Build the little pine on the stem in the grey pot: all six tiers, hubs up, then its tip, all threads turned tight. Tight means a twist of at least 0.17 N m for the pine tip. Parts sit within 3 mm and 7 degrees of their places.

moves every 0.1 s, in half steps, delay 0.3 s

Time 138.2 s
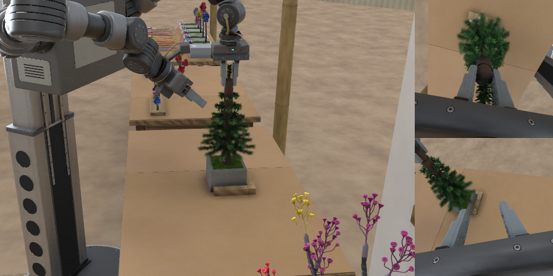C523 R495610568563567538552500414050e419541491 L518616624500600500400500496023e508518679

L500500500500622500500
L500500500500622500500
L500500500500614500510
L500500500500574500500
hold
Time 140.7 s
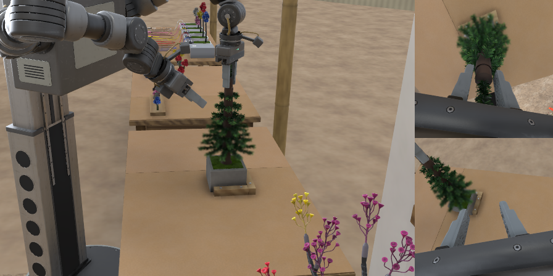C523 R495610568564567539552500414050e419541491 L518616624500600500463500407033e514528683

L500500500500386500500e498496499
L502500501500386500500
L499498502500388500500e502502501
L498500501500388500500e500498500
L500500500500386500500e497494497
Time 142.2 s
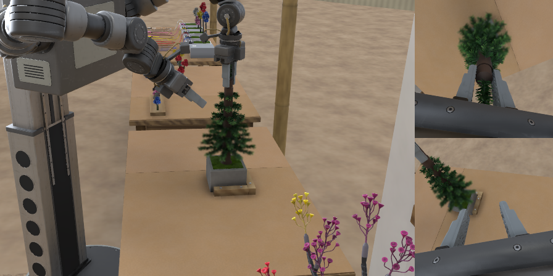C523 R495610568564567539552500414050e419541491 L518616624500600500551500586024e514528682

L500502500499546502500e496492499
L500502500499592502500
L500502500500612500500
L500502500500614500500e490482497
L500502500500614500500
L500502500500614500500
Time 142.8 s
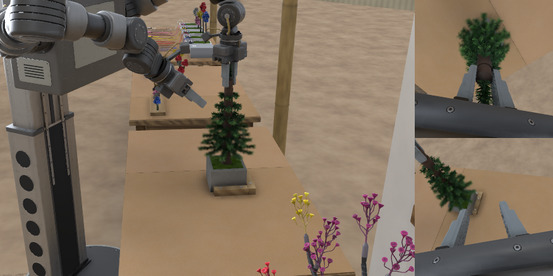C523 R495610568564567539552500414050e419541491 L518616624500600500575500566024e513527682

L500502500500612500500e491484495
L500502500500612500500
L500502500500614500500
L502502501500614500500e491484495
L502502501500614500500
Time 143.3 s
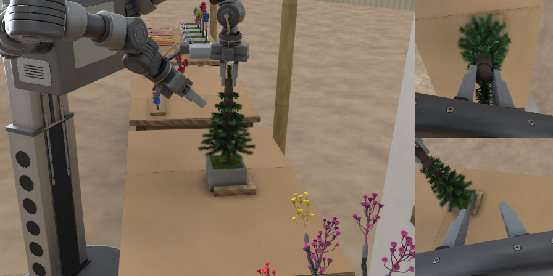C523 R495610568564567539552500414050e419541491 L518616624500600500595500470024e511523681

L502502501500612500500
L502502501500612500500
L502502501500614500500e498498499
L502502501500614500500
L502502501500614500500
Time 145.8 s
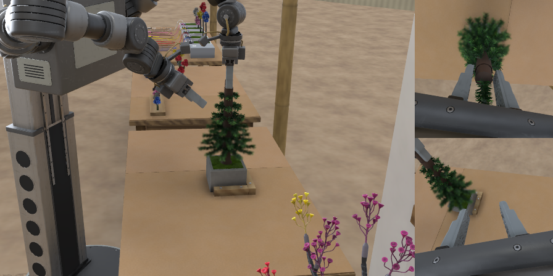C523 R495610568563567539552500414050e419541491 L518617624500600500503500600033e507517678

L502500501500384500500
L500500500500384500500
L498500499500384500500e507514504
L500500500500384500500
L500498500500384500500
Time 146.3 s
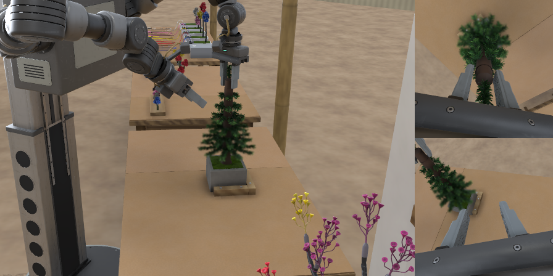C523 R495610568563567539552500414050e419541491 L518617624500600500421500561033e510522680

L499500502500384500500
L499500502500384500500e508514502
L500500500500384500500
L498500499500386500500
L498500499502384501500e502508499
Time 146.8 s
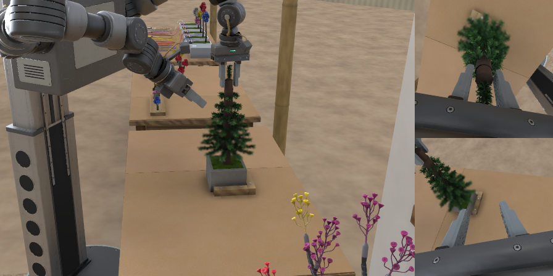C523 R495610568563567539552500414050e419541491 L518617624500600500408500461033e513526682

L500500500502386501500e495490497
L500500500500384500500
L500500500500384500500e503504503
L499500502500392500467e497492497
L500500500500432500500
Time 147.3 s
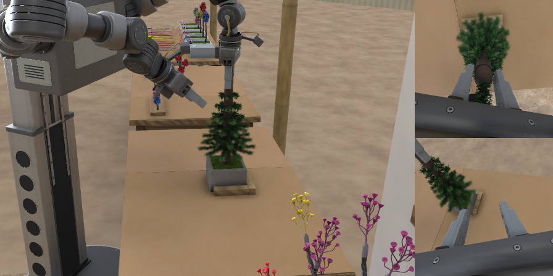C523 R495610568563567539552500414050e419541491 L518617624500600500489500401033e514528682

hold
L500500500500496500500
hold
hold
hold
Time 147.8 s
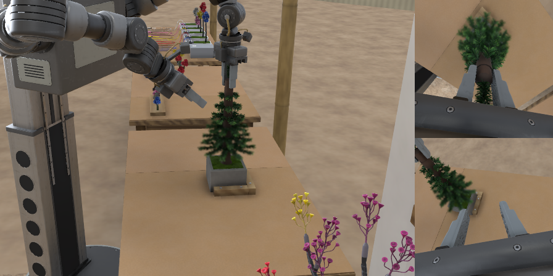C523 R495610568563567538552500414050e419541491 L518617624500600500558500419024e514527682

hold
L500502500500524500504
L500508500500564500500
L500514500500592500500
L500518500500602500500
L500518500500606500500
L500518500500608500500
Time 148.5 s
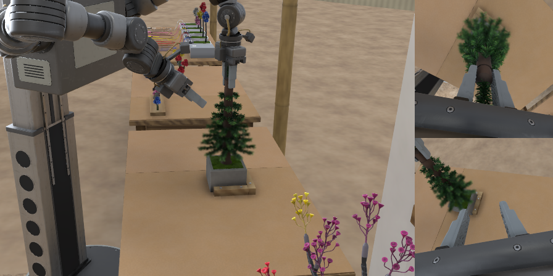C523 R495610568564567538552500414050e419541491 L518617624500600500540500408024e513527682

L500518500500606500500
L500518500502604501500
L500518500502606501500
L500518500500608500500
L500518500500608500500
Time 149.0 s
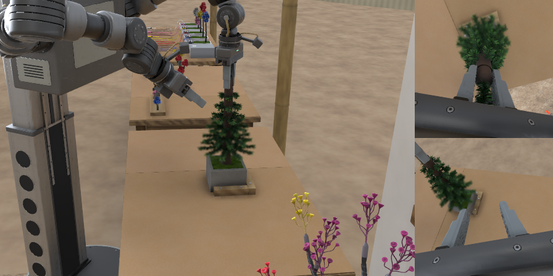C523 R495610568564567538552500414050e419541491 L518618624501600500449500414024e512525681

L500518500502608501500
L500518500502608501500
L500518500500608500500
L500518500500608500500
L500520500500608500500
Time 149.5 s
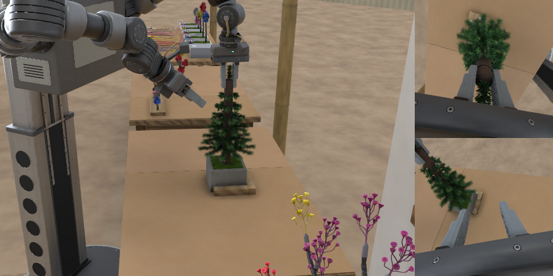C523 R495610568564567538552500414050e419541491 L518618624500600500400500491024e511522680

L500520500500608500500
L500520500500608500500
L502520501500608500500
L504520501500610500504
L504520501500586500500
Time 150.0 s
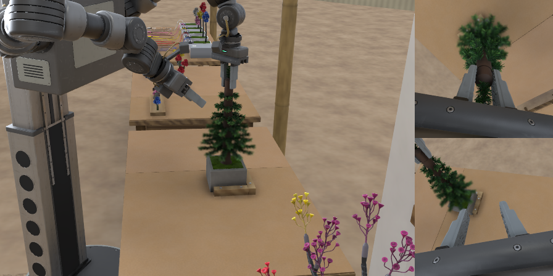C523 R494610568564567538552500414050e419541491 L518618623500600500435500576024e509519679

L506520502500544500500
hold
L508520500
hold
hold
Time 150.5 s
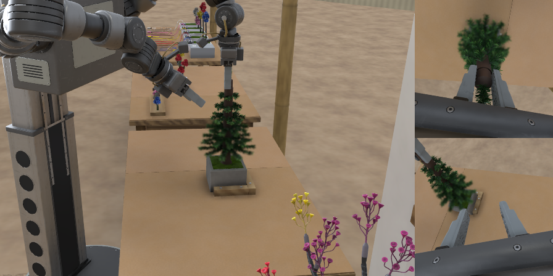C523 R494610568564567538552500414050e419541491 L517618624500600500505500600024e507517678

hold
L504504499500500500504
L502504501500502500500
L502504501500508500500
L502504501500516500500
L502504499500520500500
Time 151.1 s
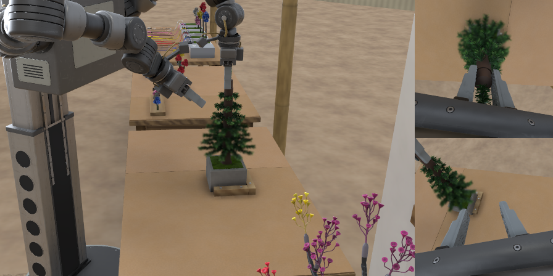C523 R495610568564567538552500414050e419541491 L517618624500600500506500600024e507517678

L500500500500496500500
hold
hold
hold
hold
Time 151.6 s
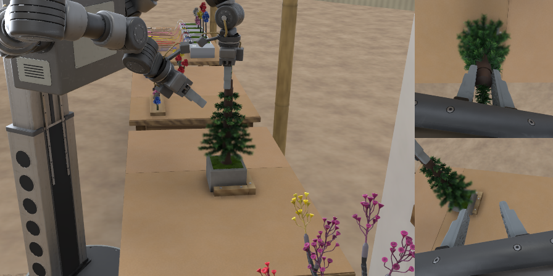C523 R495610568564567538552500414050e419541491 L517618624500600500510500599024e507516678

L500500500500498500527
hold
hold
hold
hold
hold
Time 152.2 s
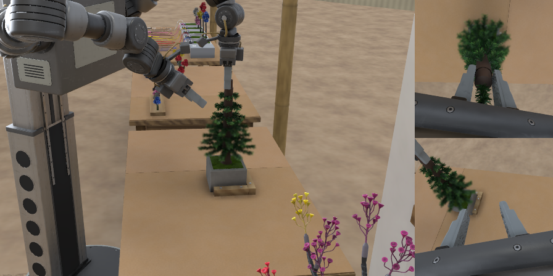C523 R495610568563567539552500414050e419541491 L517618624500600500509500600035e507516678

L500494500
L500476500
L500452500
L498426499
L498414501
L495416505
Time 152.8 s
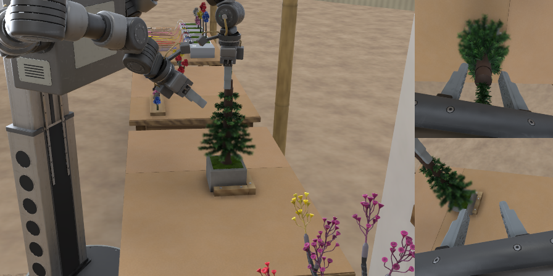C523 R495610568563567539552500414050e419541491 L517616624500600500509500600050e506515679

L487432511
L470454527
L453474543e477474548
L439486558e480478561
L429492564e482484566
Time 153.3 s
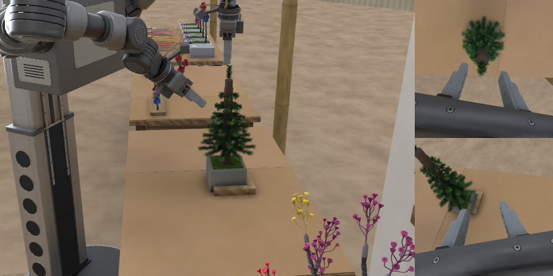C523 R495610568564567539552500414050e419541491 L515596625500600500509500600050e498505683

L429498564e485488564
L438500556e485492556
L454500541e487496542
L468502527e491498527
L484500512
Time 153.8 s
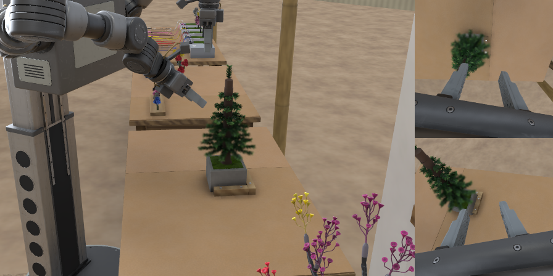C523 R495610568563567539552500414050e419541491 L500592639501600500509500600050e493499699

L495500503
hold
hold
hold
hold
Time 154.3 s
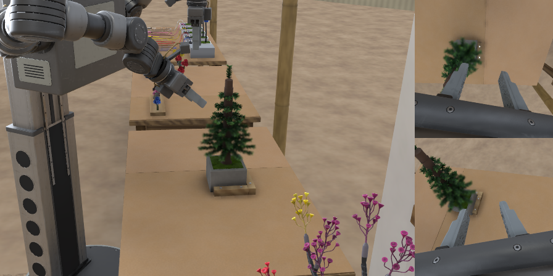C523 R495610568564567539552500414050e419541491 L492591645500600500509500600050e491498706

hold
hold
hold
hold
hold
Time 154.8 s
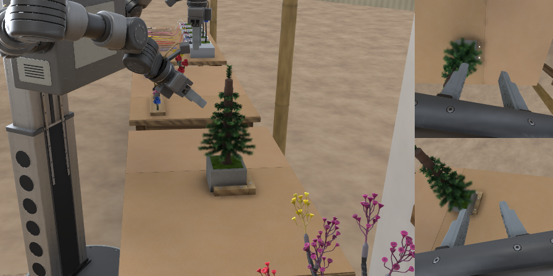C523 R495610568563567539552500414050e419541491 L492592645500600500509500600050e491498705

hold
hold
hold
hold
hold
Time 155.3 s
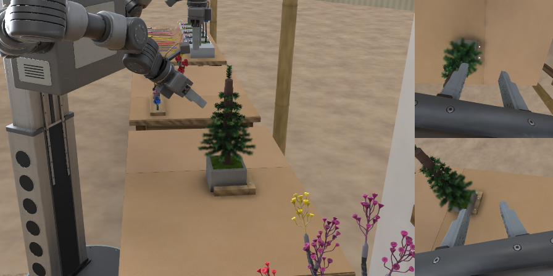C523 R495610568563567539552500414050e419541491 L492592645500600500509500600050e491498705

done
